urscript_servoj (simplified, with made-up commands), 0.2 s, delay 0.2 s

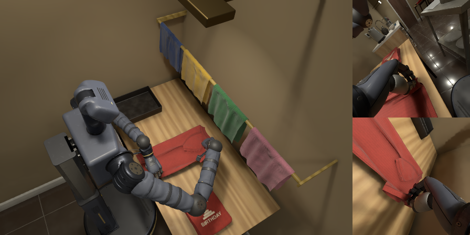R joints 49 41 -55 90 69 -64 -56, 583 -187 907, 32 -20 -93, 9 98 -18, 0, tips 16 43 122, 21 56 125, 4 56 124, -12 54 122, -27 55 109. L joints 26 21 -78 117 41 -54 -14, 232 -117 848, -2 -18 -98, 8 98 -18, 1, tips 16 -43 122, 21 -59 125, 4 -58 124, -13 -55 122, -27 -57 109. Torso joints 761. Base. Camera -44 -658 2248, 36 47 -81, 83 -56 4
right: servoj([0.8520, 0.7179, -0.9671, 1.5756, 1.2082, -1.1102, -0.9834])
right: rq_move(255)
right: set_thumb([0.016, 0.043, 0.122])
right: set_index([0.021, 0.056, 0.125])
right: set_middle([0.004, 0.056, 0.124])
right: set_ring([-0.012, 0.054, 0.122])
right: set_little([-0.027, 0.055, 0.109])
left: servoj([0.4507, 0.3624, -1.3582, 2.0451, 0.7097, -0.9498, -0.2416])
left: rq_move(253)
left: set_thumb([0.016, -0.043, 0.122])
left: set_index([0.021, -0.059, 0.125])
left: set_middle([0.004, -0.058, 0.124])
left: set_ring([-0.013, -0.055, 0.122])
left: set_little([-0.027, -0.057, 0.109])
set_torso([0.761])
set_base([0.000, 0.000, 0.0000])

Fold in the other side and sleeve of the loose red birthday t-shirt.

right: servoj([0.8987, 0.6199, -1.0264, 1.6167, 1.0414, -1.1566, -0.8533])
right: set_thumb([0.017, 0.052, 0.118])
right: set_index([0.021, 0.050, 0.122])
right: set_middle([0.004, 0.055, 0.123])
left: servoj([0.4415, 0.4380, -1.3450, 2.0814, 0.7655, -0.8676, -0.2911])
left: rq_move(255)
left: set_thumb([0.017, -0.053, 0.118])
left: set_index([0.021, -0.051, 0.122])
left: set_middle([0.005, -0.055, 0.123])
left: set_ring([-0.013, -0.056, 0.122])
set_base([0.000, 0.000, 0.0001])
